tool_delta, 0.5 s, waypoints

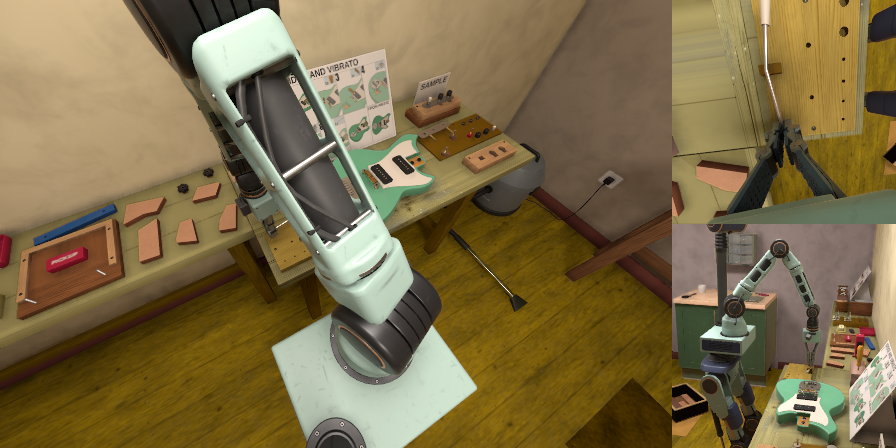R -188 644 402, 0 100 0, 60 0 -80, 3. Base. Camera 670, 0 83 55, 100 0 0

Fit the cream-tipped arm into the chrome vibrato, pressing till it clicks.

R503500449501501501497
